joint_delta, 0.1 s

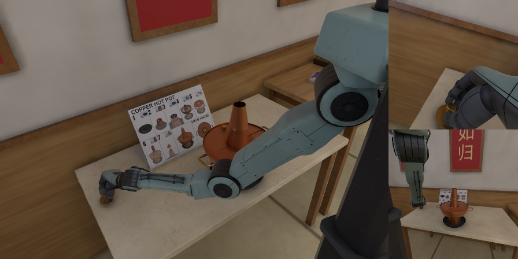R joints -56 33 49 -34 -37 70, 557 616 42, 13 40 -91, 96 16 21, 13, tips 20 38 149, 32 70 150, 8 69 149, -13 48 76. Torso joints 619. Base. Camera -330 457 911, 79 -22 -57, -31 -95 -6

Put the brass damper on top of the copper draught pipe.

R500498507503495495487t501513496i498493497m499495498r500500498 B500500500
